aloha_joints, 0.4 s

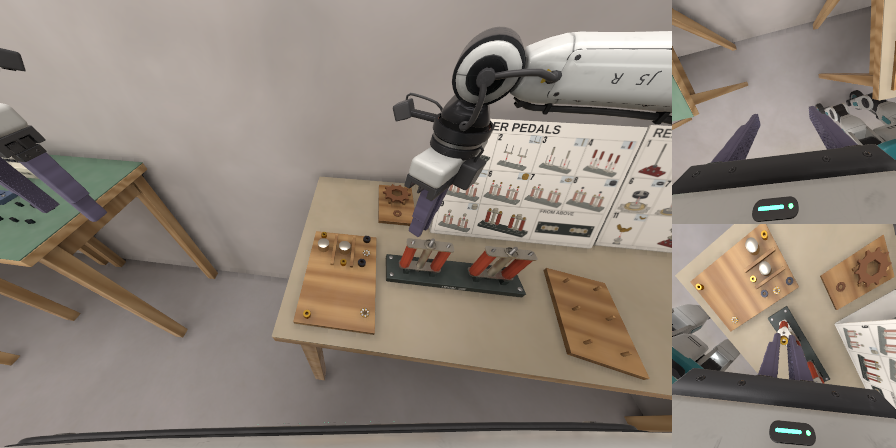R joints 113 40 -105 107 -73 86 -158, 433 -169 171, 0 0 -100, 66 -75 0, 14. L joints -34 114 41 91 110 -94 4, 434 453 229, 0 0 -100, -22 -98 0, 92. Torso joints 380. Base. Head -1 48. Camera 149 -1 497, 67 -1 -75, -2 -100 0
[-0.601, 1.989, 0.722, 1.584, 1.913, -1.635, 0.065, 0.72, 1.972, 0.706, -1.829, 1.863, -1.282, 1.494, -2.755, 0.11, 0.380, 0.000, 0.000, 0.000, -0.016, 0.842]

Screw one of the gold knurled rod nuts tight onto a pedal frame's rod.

[-0.601, 1.989, 0.722, 1.585, 1.913, -1.635, 0.066, 0.72, 1.919, 0.712, -1.840, 1.884, -1.338, 1.457, -2.872, 0.00, 0.380, 0.000, 0.000, 0.000, -0.016, 0.842]
